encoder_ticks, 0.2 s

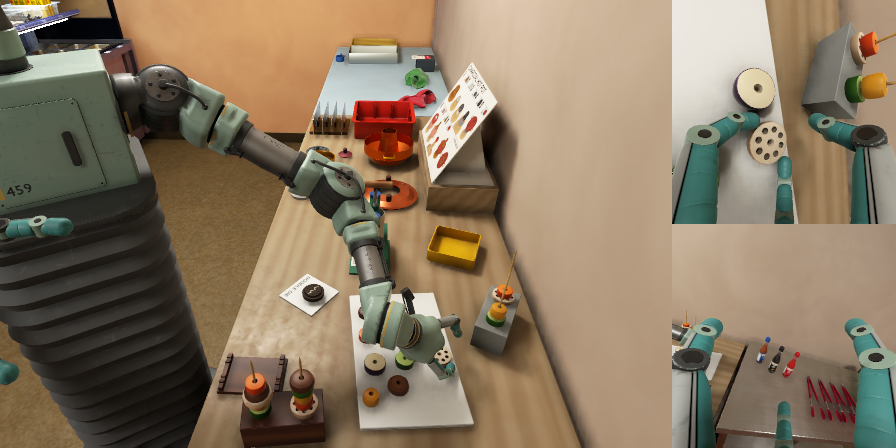R joints 47 20 -23 136 70 -83 140, 500 -6 506, 63 77 -7, 76 -63 -14, 142, tips 0 -82 147, 71 41 147, -71 41 147. L joints 43 50 -66 69 59 -104 -29, 472 596 37, -3 69 -72, -2 72 69, 63, tips 0 40 146, 35 -19 146, -35 -19 146. Torso joints 479. Base. Camera 886 129 764, -73 38 -57, 47 88 -2
2578,2273,1786,3593,2846,1100,3645,142,0,-82,147,71,41,147,-71,41,147,2542,2616,1297,2828,2718,866,1721,63,0,40,146,35,-19,146,-35,-19,146,479,0,0,2048

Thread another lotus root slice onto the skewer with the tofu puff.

2578,2273,1786,3593,2846,1100,3645,142,0,-82,147,71,41,147,-71,41,147,2541,2616,1297,2828,2717,866,1722,42,0,28,146,24,-14,146,-24,-14,146,479,0,0,2048
